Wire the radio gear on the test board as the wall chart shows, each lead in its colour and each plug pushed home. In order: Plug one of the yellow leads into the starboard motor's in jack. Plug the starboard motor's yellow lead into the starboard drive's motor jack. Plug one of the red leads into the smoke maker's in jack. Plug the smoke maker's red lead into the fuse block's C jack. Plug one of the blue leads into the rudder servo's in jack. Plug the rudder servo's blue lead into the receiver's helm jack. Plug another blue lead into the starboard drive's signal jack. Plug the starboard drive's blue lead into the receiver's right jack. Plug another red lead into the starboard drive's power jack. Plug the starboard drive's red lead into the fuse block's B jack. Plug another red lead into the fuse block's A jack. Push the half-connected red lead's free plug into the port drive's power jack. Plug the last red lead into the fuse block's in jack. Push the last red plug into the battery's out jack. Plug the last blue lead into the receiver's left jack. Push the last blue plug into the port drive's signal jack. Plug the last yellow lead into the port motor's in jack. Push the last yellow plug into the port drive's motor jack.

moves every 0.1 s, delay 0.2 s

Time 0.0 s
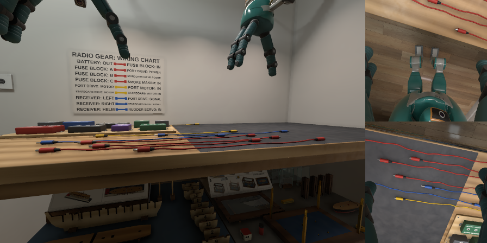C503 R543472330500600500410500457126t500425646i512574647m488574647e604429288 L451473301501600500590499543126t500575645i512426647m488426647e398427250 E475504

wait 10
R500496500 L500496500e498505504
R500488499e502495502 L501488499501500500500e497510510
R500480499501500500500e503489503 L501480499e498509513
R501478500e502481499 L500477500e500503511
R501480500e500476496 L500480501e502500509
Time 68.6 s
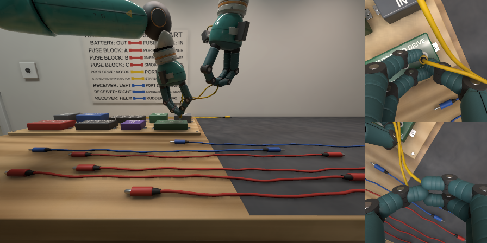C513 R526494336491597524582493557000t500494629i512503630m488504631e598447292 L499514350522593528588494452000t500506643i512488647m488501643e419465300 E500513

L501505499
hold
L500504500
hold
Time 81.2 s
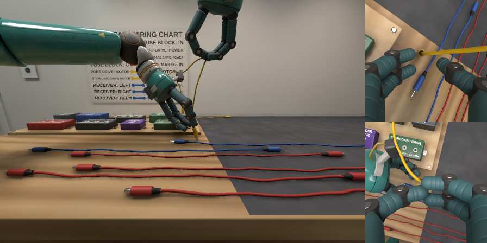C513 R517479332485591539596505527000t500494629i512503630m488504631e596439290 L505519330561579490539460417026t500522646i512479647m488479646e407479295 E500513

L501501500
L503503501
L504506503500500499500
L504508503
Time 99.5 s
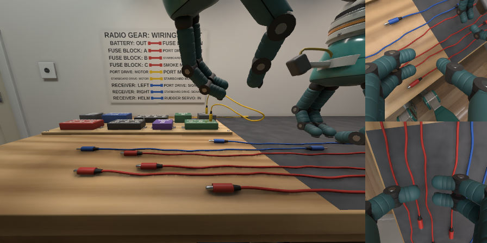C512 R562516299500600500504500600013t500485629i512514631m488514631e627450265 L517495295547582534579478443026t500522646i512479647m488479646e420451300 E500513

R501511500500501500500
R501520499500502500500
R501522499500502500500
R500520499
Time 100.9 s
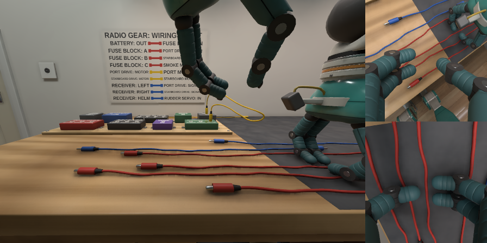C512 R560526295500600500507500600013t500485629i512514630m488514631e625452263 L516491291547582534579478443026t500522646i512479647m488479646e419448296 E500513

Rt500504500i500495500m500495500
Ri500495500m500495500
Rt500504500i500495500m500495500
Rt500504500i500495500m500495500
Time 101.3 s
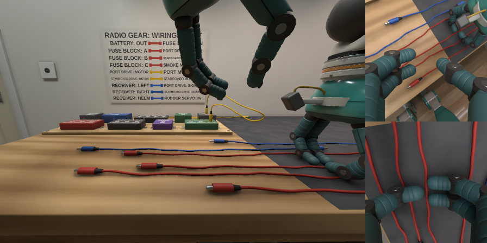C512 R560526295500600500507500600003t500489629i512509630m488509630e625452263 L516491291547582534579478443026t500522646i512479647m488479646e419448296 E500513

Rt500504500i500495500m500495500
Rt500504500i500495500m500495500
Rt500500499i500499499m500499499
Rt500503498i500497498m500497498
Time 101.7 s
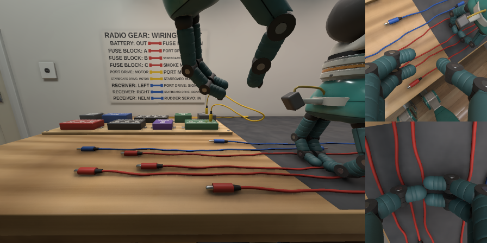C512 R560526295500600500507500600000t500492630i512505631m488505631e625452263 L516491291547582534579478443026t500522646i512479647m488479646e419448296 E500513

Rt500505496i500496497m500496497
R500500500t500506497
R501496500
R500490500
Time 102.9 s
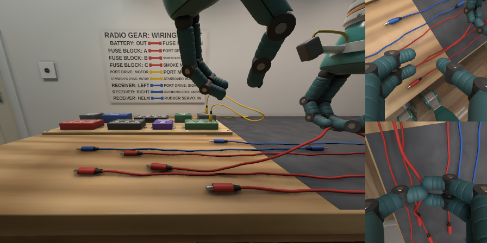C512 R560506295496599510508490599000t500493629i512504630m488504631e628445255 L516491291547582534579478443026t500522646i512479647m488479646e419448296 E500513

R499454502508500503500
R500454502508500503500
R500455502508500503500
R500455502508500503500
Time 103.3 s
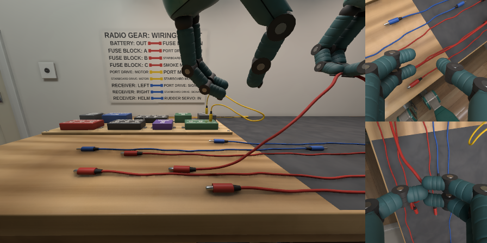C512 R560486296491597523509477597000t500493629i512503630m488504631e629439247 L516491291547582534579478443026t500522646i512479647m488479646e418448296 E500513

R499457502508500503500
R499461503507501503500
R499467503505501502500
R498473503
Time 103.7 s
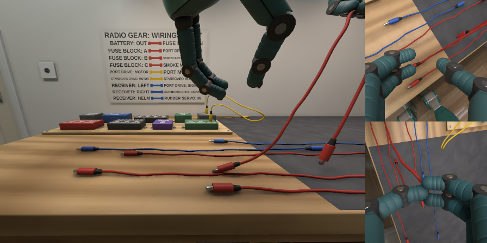C512 R560466297487593535510466593000t500494629i512503630m488504631e629436244 L516491291547582534579478443026t500522646i512479647m488479646e418448296 E500513

R498479503501500500500
R499484504
R499485503
R498486504e495493506
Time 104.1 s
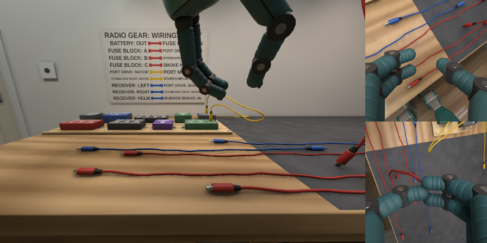C512 R559454298485591540512462592000t500494629i512503630m488504631e628434247 L516491291547582534579478443026t500522646i512479647m488479646e419448296 E500513

R497489506
R497493508 L501501500
R496498510 L502503500
R496502509 L504505500
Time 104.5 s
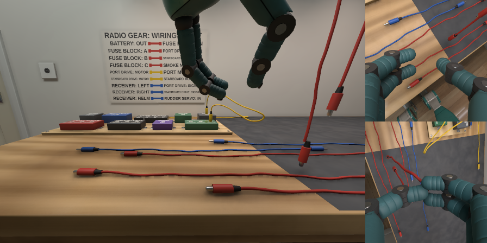C512 R558448300485591540511462592000t500494629i512503630m488504631e625431250 L516491291547582534579478443026t500522646i512479647m488479646e419448296 E500513

R496504507 L507506500
R497505504 L508507500
R498506502 L509508499
R497507500 L509509499
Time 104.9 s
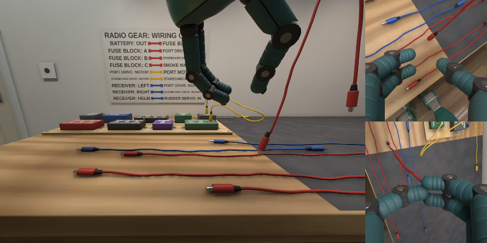C512 R556448304485591540511462592000t500494629i512503630m488504631e624431253 L518493291547582534579478443026t500522646i512479647m488479646e421449297 E500513

R495506500 L509509500500501500500
R493505500 L509509499
R491504500 L509509499
R490503499 L509509499
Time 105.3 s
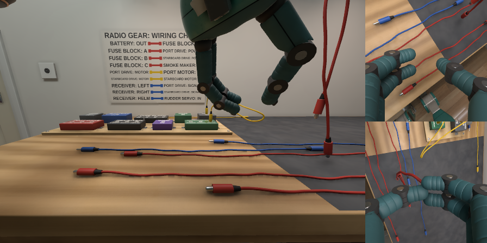C512 R555451305485591540512462592000t500494629i512503630m488504631e623432254 L522497291547582533579479442026t500522646i512479647m488479646e425451298 E500513

R489502499 L509509499
R488501499 L509509499
R487501499 L509509500
R490501500 L507507500
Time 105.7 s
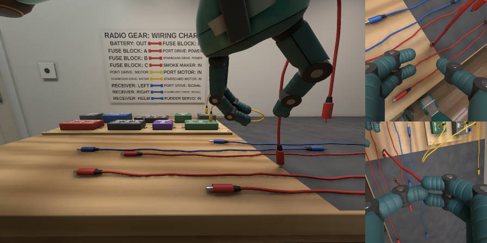C512 R551452304486591540512462592000t500494629i512503630m488504631e622431257 L526501290547582533579479442026t500522646i512479647m488479646e430454299 E500513

L504503500499500500500e504498500
R499500500
hold
hold
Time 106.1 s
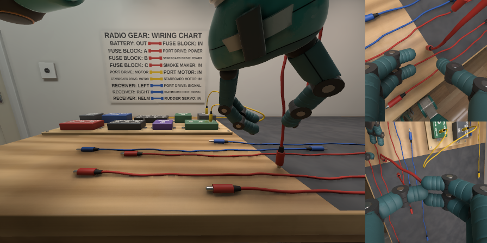C512 R547452304486591540511462592000t500494629i512503630m488504631e619430260 L529504290547582533579478442026t500522646i512479647m488479646e433455300 E500513

hold
hold
hold
hold
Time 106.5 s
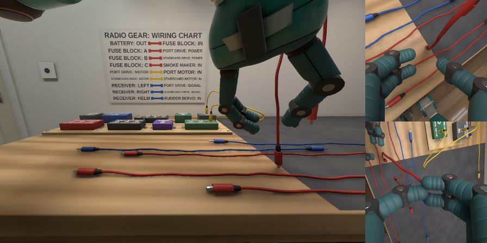C512 R547452304485591540511462592000t500494629i512503630m488504631e619430260 L529504290547582533579478442026t500522646i512479647m488479646e433455300 E500513

hold
hold
hold
hold
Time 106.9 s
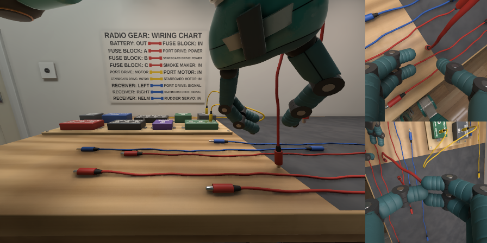C512 R547452304485591540511462592000t500494629i512503630m488504631e619430260 L529504290547582533579478442026t500522646i512479647m488479646e433455300 E500513

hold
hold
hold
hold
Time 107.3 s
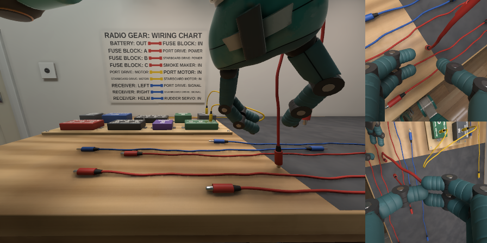C512 R547452304485591540511462592000t500494629i512503630m488504631e619430260 L529504290547582533579478442026t500522646i512479647m488479646e433455300 E500513

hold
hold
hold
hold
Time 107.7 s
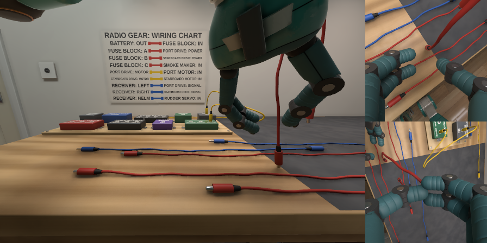C512 R547452304485591540511462592000t500494629i512503630m488504631e619430260 L529504290547582533579478442026t500522646i512479647m488479646e433455300 E500513

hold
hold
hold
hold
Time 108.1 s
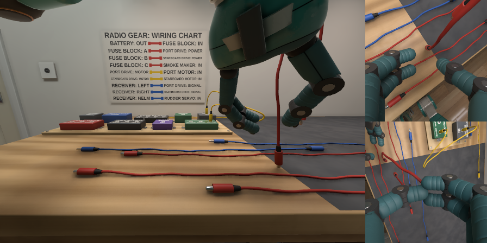C512 R547452304485591540511462592000t500494629i512503630m488504631e619430260 L529504290547582533579478442026t500522646i512479647m488479646e433455300 E500513

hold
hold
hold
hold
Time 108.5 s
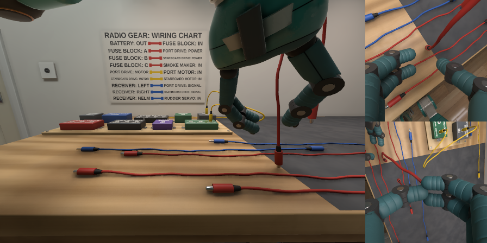C512 R547452304485591540511462592000t500494629i512503630m488504631e619430260 L529504290547582533579478442026t500522646i512479647m488479646e433455300 E500513

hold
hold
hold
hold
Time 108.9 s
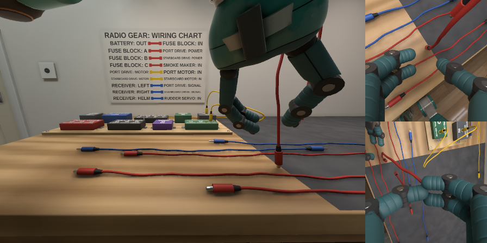C512 R547452304485591540511462592000t500494629i512503630m488504631e619430260 L529504290547582533579478442026t500522646i512479647m488479646e433455300 E500513

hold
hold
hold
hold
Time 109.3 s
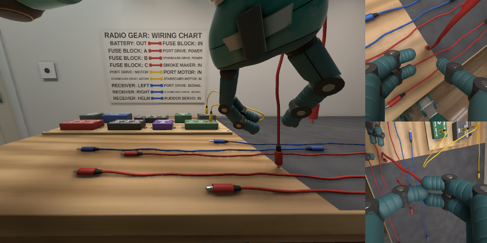C512 R547452304485591540511462592000t500494629i512503630m488504631e619430260 L529504290547582533579478442026t500522646i512479647m488479646e433455300 E500513

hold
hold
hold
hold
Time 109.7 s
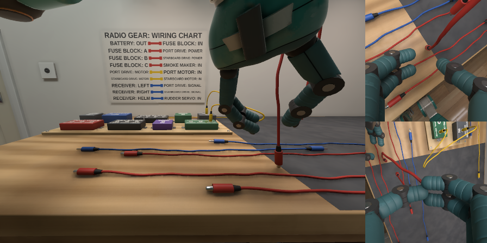C512 R547452304485591540511462592000t500494629i512503630m488504631e619430260 L529504290547582533579478442026t500522646i512479647m488479646e433455300 E500513

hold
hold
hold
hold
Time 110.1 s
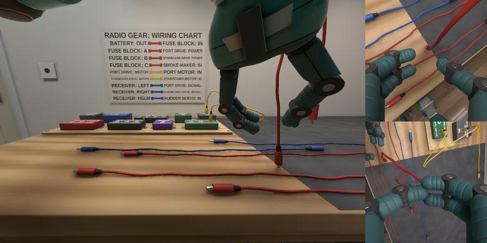C512 R547452304485591540511462592000t500494629i512503630m488504631e619430260 L529504290547582533579478442026t500522646i512479647m488479646e433455300 E500513

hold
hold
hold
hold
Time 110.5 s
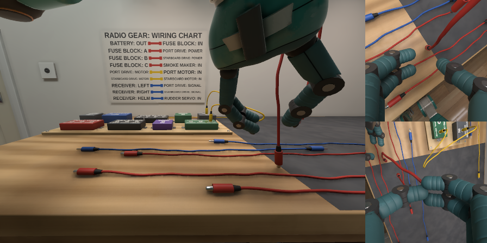C512 R547452304485591540511462592000t500494629i512503630m488504631e619430260 L529504290547582533579478442026t500522646i512479647m488479646e433455300 E500513

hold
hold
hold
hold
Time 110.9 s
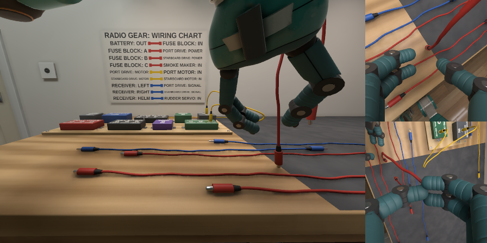C512 R547452304485591540511462592000t500494629i512503630m488504631e619430260 L529504290547582533579478442026t500522646i512479647m488479646e433455300 E500513

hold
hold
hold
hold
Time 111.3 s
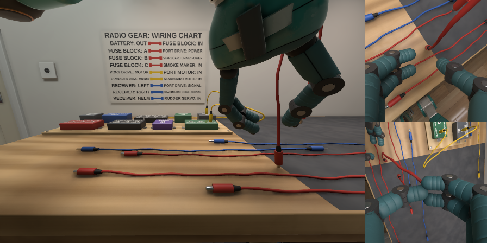C512 R547452304485591540511462592000t500494629i512503630m488504631e619430260 L529504290547582533579478442026t500522646i512479647m488479646e433455300 E500513

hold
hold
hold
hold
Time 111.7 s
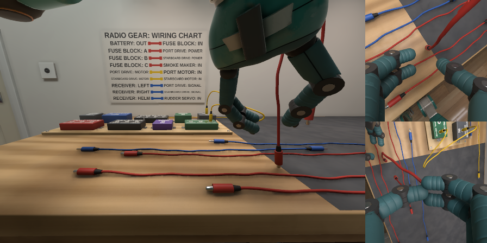C512 R547452304485591540511462592000t500494629i512503630m488504631e619430260 L529504290547582533579478442026t500522646i512479647m488479646e433455300 E500513

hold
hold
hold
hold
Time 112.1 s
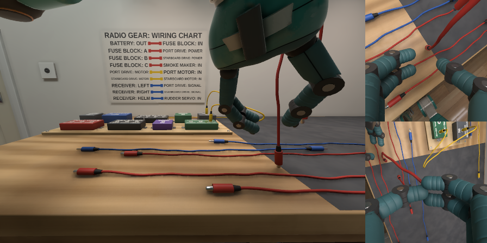C512 R547452304485591540511462592000t500494629i512503630m488504631e619430260 L529504290547582533579478442026t500522646i512479647m488479646e433455300 E500513

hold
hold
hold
L500501500
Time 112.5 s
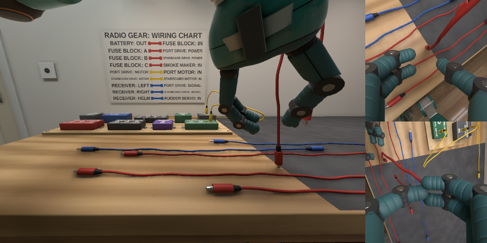C512 R547452304485591540511462592000t500494629i512503630m488504631e619430260 L529504290547582533579478442026t500522646i512479647m488479646e433455300 E500513

L504507500
L508513500501500499500
L509515500501501498500
L509515500501501498500
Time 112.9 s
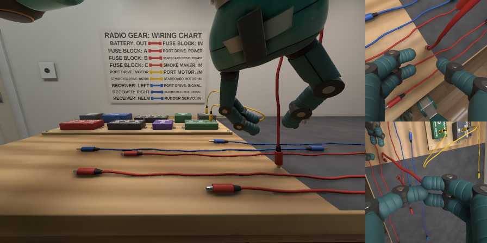C512 R547452304485591540511462592000t500494629i512503630m488504631e619430260 L529505290547582533579478442026t500522646i512479647m488479646e434456300 E500513

L509516501500501498500
L509515501500501498500
L505509500
L502503500
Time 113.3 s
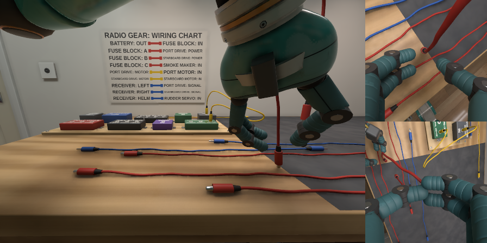C512 R547452304485591540511462592000t500494629i512503630m488504631e619430260 L533512290549581533577477441026t500522646i512479647m488479646e436462301 E500513

L500500500
hold
hold
hold
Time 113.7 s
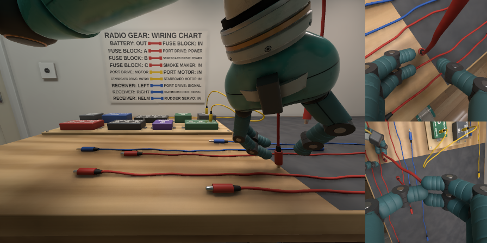C512 R547452304485591540511462592000t500494629i512503630m488504631e619430260 L535515290550580533577476441026t500522646i512479647m488479646e437464301 E500513

hold
hold
hold
hold
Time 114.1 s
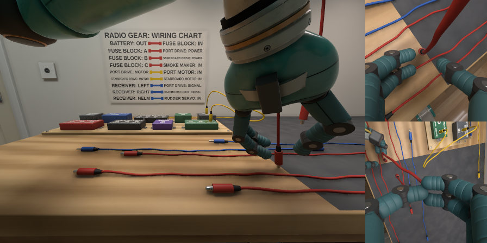C512 R547452304485591540511462592000t500494629i512503630m488504631e619430260 L535515290550580533577476441026t500522646i512479647m488479646e437464301 E500513

hold
hold
hold
hold
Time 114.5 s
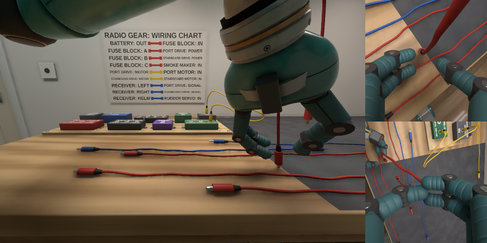C512 R547452304485591540511462592000t500494629i512503630m488504631e619430260 L535515290550580533577476441026t500522646i512479647m488479646e437464301 E500513

hold
hold
hold
L502503503500499499500
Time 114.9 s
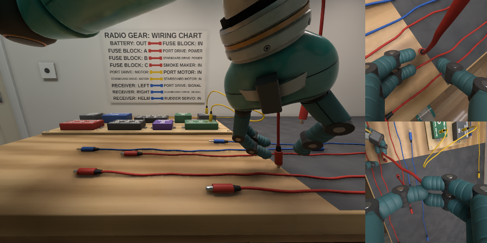C512 R547452304485591540511462592000t500494629i512503630m488504631e619430260 L535515290550580533577476441026t500522646i512479647m488479646e437464301 E500513

L504506505
L505508505
L504508504
L503508502
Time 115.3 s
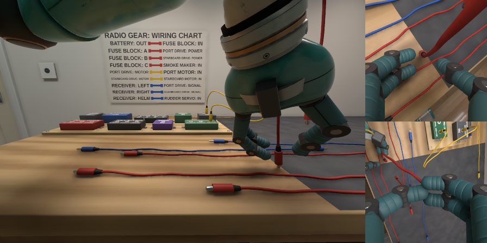C512 R547452304485591540511462592000t500494629i512503630m488504631e619430260 L535516292551580533577475441026t500522646i512479647m488479646e437465301 E500513

L502507501
L501504501
hold
hold
